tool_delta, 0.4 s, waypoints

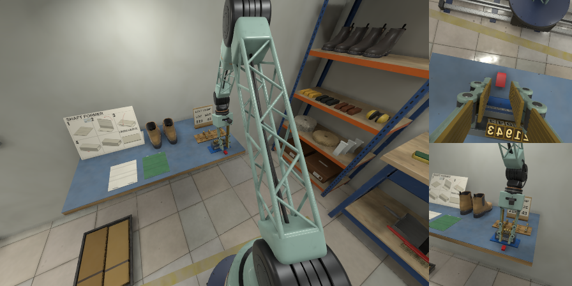R 74 697 777, 10 97 -23, -89 -3 -46, 36. Camera 1600, 0 66 76, 100 0 0

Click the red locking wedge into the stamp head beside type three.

R493500531502501504500
